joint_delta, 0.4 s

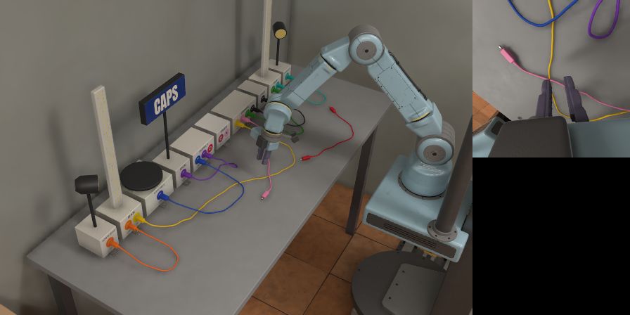R joints -16 36 15 105 -9 33 -48, 529 265 74, 10 22 -97, 92 -40 1, 19. Torso joints 465. Base. Camera -159 1543 1286, 41 -65 -64, -84 -54 1

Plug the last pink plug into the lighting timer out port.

R472515555510470501426500 B500500500
